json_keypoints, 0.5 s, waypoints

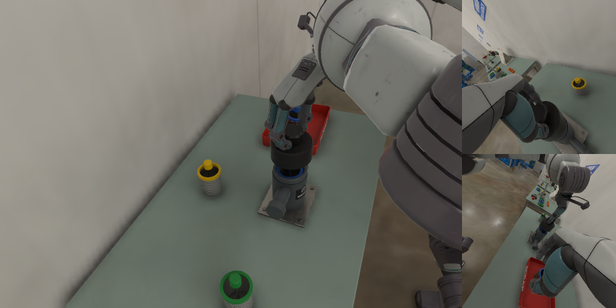R 516 -228 1045, 0 0 -100, 34 94 1, 50, tips 21 23 153, 30 93 155, 5 93 154. L 644 105 1007, 0 0 -100, -57 -82 0, 45, tips 22 -25 153, 30 -92 155, 6 -89 154. Camera 593 670 1448, 25 -71 -66, -96 -25 -9
{"right": {"points": [515.0, -228.9, 1165.1, 503.4, -261.3, 1044.9, 527.6, -195.3, 1045.3], "thumb": [21.4, 22.6, 153.0], "index": [30.0, 93.3, 154.5], "middle": [5.4, 93.2, 154.3]}, "left": {"points": [644.7, 104.8, 1127.4, 625.5, 78.4, 1007.4, 662.8, 131.9, 1007.3], "thumb": [21.9, -24.9, 153.1], "index": [30.1, -91.7, 154.7], "middle": [6.3, -89.5, 154.0]}}

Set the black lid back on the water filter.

{"right": {"points": [515.0, -228.9, 1165.1, 503.4, -261.5, 1044.9, 527.7, -195.2, 1045.3], "thumb": [21.5, 22.7, 153.1], "middle": [5.4, 93.3, 154.2]}, "left": {"points": [645.5, 105.1, 1095.1, 630.6, 84.9, 975.2, 659.3, 125.9, 975.1], "thumb": [24.6, -52.0, 147.0], "index": [29.4, -72.7, 150.4], "middle": [7.1, -82.0, 151.8]}}
